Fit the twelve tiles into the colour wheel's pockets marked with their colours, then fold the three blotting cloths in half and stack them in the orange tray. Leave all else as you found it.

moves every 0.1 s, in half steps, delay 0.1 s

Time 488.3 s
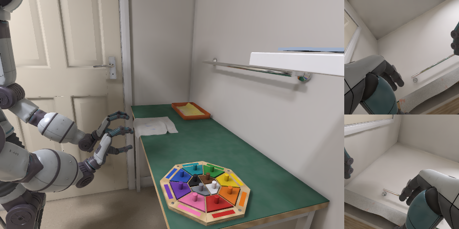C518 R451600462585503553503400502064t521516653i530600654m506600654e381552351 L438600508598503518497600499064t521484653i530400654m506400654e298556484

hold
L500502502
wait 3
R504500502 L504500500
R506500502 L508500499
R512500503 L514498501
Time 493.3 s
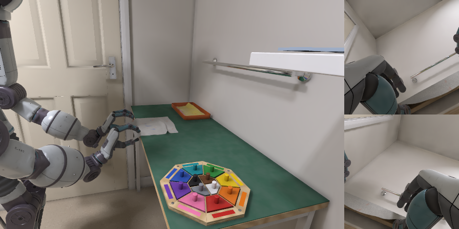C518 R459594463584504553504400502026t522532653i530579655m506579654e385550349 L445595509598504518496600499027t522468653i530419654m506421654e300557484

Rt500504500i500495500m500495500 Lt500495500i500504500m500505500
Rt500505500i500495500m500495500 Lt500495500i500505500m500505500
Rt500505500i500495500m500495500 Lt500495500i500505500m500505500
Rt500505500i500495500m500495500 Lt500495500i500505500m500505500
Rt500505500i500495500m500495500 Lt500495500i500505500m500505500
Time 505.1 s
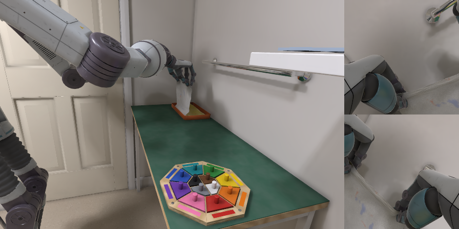C518 R525541527537590523576456548000t520550653i535558653m506564656e451507391 L513540572540590517417543464000t521451653i527433656m506443653e364536522

R518518501 L515518509e497492518
R516516501502500498500 L511516507502500498500e496492520
R512512499 L508512505e497496512
R508506497502500498500 L504506506502498498500e500498504
L502502506
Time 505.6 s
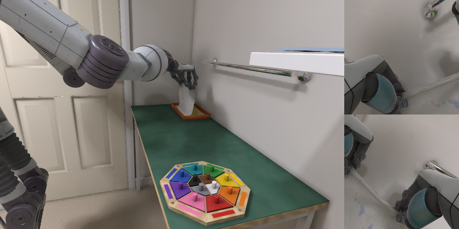C518 R529545528539589525575454547000t519550653i535558653m506564656e450508393 L517545573542589518418546465000t521451653i527433656m506443653e365535525

hold
R502502498
hold
hold
hold
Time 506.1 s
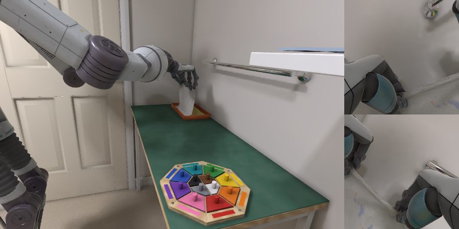C518 R529545529540588525575453547000t519550653i535558653m506564656e450508393 L518545573542589519419546465000t521451653i527433656m506443653e365535525

R502500496
hold
hold
L498500504500500500500
hold
hold
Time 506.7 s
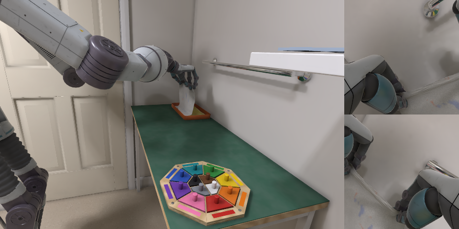C518 R529545529540588525575453547000t519550653i535558653m506564656e450508393 L518545573543589519419546465000t521451653i527433656m506443653e365535525

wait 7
R504500498 L500500504
R508500497500500498500 L504500506502500498500
R512500499502500496500 L509500507502500496500
R516500503502500494500 L511500507504500494500
R520500504502500494500 L515498509504500494500
R522498504504500494500 L517498511503500492500
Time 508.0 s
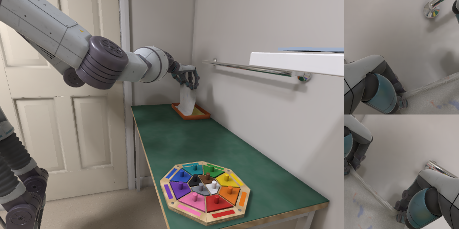C518 R531545529542587526574451546000t519550653i535558653m506564656e450509394 L519545574545587519420549466000t521451653i527433656m506443652e365534525

R524498502506500494500 L519498511503500492500
R522500502503500492500 L519500509503500492500
R522500502503500492500 L517498507503500492500
R518500503504500494500e502498506 L513500507504498494500
R512502501502500496500e502496504 L509500507504498496500
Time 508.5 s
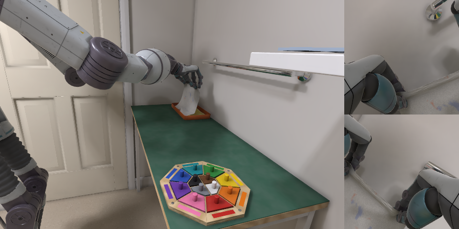C518 R537544531547583529570445545000t519550653i535557653m506564656e449509396 L525544575551583521423555467000t521451653i527433656m506443652e368533524

R508500499 L506500506
R506498500 L504498504502500498500
L500502504
L498502504500500500500
hold
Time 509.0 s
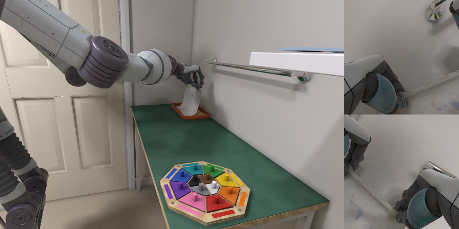C518 R539544532548582530569443544000t519550653i535557653m506564656e449509398 L526544576553582523425558468000t521451653i527433656m506443652e369533524

hold
hold
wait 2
R502502498 L500502504
R506504498 L502506504
R510510499502500498500 L506510504
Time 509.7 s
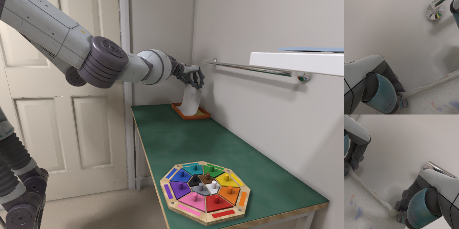C518 R539545532548582530569443544000t519550653i535557653m506564656e449509398 L527544576553582523425557468000t521451653i527433656m506443652e369533524

R512514501 L508514505
R514520501 L513518507502500498500
R518520501502500498500 L513520507
R516522501 L513522507
R514524501 L511524507
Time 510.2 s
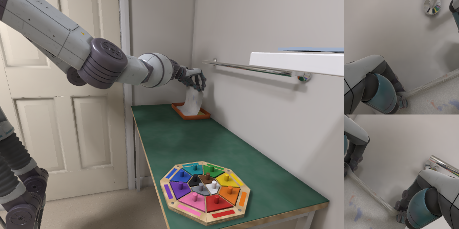C518 R543549533550581531569441543000t519550653i535557653m506564656e447510400 L529549577554581523425558468000t521451653i527433656m506443652e371532523

R512524501 L510524505
R510526499 L508526505500498498500
R508528499 L506526506
R508526499 L506526504
R508526499 L506524504
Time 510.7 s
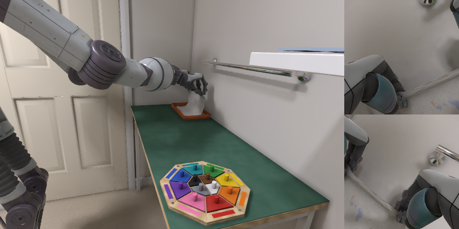C518 R545555533550581531568441543000t519550653i535557653m506564656e445511404 L532555578554581523426559468000t521451653i527433656m506443652e374531522

R508526497 L504526504
R506524500e497504508 L504524506
R506520500e499502508 L504520506
R504514500e496500506 L502514504
R504508498e496500502 L500508504
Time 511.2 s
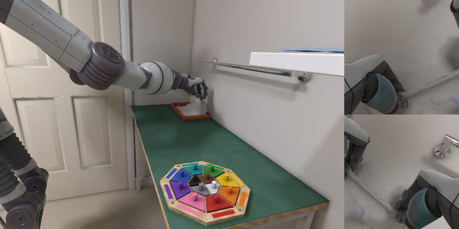C518 R546561534550581531568441543000t519550653i535557653m506564656e444512408 L534561578554581523426559468000t521451653i527433656m506443652e376530521

Re498500500
hold
hold
hold
hold
R500504496 L498504502
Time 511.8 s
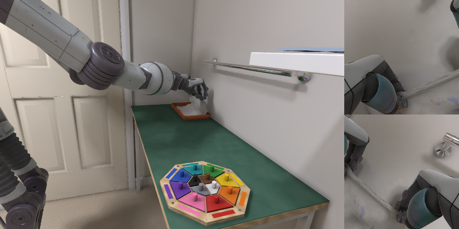C518 R547562534550581531568441543000t519550653i535557653m506564656e443512408 L534562578554581523426559468000t521451653i527433656m506443652e376530521

R498508496 L494508502500500502500
R494514494 L490516501
R490520495498500502500 L488520501500500502500
R487528493 L484526499500500504500
R486530495498500504500 L482528499498500504500
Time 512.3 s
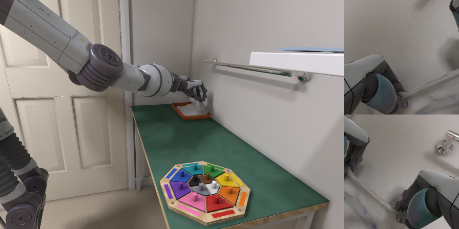C518 R545565533549582531569442544000t519550653i535557653m506564656e442514408 L532565578553582523425558468000t521451653i527433656m506443652e375531521

R483532493498500504500 L482530499498500504500
R483530493498500502500 L482530501500500504500
R483532493496500502500e496506496 L482530499500500504500
R483534493496500504500 L480532500498498504500
R483530493496500504500 L480528500498498504500
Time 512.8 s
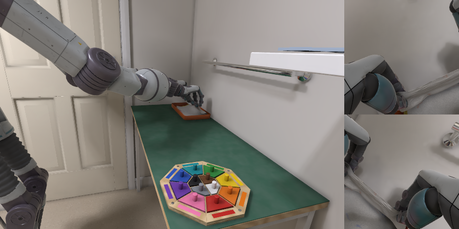C518 R540573532547583529570445545000t519550653i535557653m506564656e440516408 L527573577550584522423555467000t521451653i527433656m506443652e372533521

R479530492496500504500 L480526498498500506500
R479524492496500504500 L478522498498500506500
R479516492496500504500 L478516498498500506500
R485510493498500504500 L482512497
R492508495 L490506501
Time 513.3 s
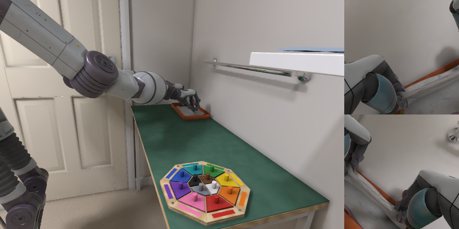C518 R535579531544586527572449546000t519550653i535557653m506564656e438519406 L522579575546586520421550466000t521451653i527433656m506443652e368536520

L494504500
R500504496
L498502502
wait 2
R506502500498500500500
R510502501 L500502504
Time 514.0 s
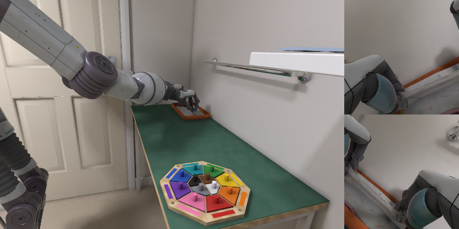C518 R534580531543586528573449546000t519550653i535557653m506564656e438519405 L521580575546586520421550466000t521451653i527433656m506443652e366536520

R512502501498500502500 L502502504500500502500
R512502501
hold
R504500498
hold
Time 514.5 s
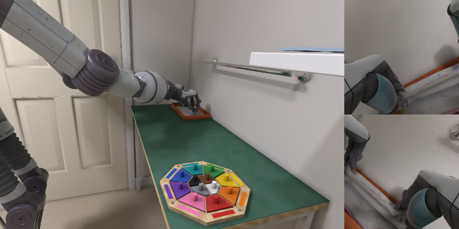C518 R536580532542587527573450546000t519550653i535557653m506564656e439517408 L521580575545587520420550466000t521451653i527433656m506443652e367536520

hold
Rt505525490
R502498498t504516494i495494497m500495495 L498498502t502482493i502512495m500498500
R500496498t503498499i495510501m499509499 L498496502t501500498i502497498m500488501
R500494498t502486501i497517501m500512500 L498494502t500513500i502488499m500482502
R500496498t503482501i497521500m500513499 Lt499516500i500483500m500478502
R500496500t502485501i498517500m500510499 L500496500t499515501i500487500
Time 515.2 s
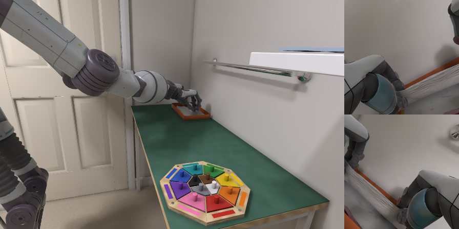C518 R536579531542587526573450546002t520547652i531567654m506571655e439517407 L521579576545587520420550466001t522452652i530430654m506433653e367536521

R500496500t501494500i499508500 L500496500t500506500i500495500m500493500
R500494500t500499500 L500496500i500501500
R496494498498498500500t500501500 L496496498
R490494497 L490494497498500500500i500501500
R481490493498500502500e508500477 L479488494498500502500t500499500
